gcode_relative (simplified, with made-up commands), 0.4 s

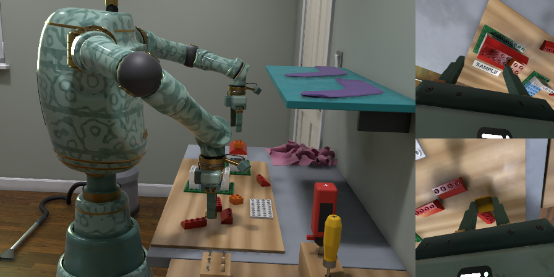R 383 -306 62, 1 0 -100, -4 -100 0, 31. L 439 271 159, 0 1 -100, 24 -97 -1, 78. Base. Camera 432 -1426 551, -6 97 -25, 100 6 2

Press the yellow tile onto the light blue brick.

T1 G91 G1 X-11.7 Y88.4 Z4.8 A0.0 B0.0 C0.0 S0.0
